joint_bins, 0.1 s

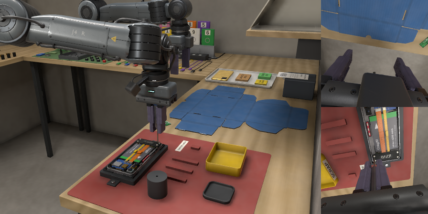R joints 19 9 -28 73 -76 -73 9, 424 -110 77, 0 0 -100, -100 -1 0, 12. L joints -17 -1 2 115 1 -97 -3, 330 260 140, 0 0 -100, 0 -100 0, 94. Torso joints 707. Base. Camera 765 -754 426, -42 83 -37, 89 45 -2

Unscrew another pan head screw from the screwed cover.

121 123 138 132 142 119 152 0 128 128 128 128 128 128 128 255 128 128 128 128
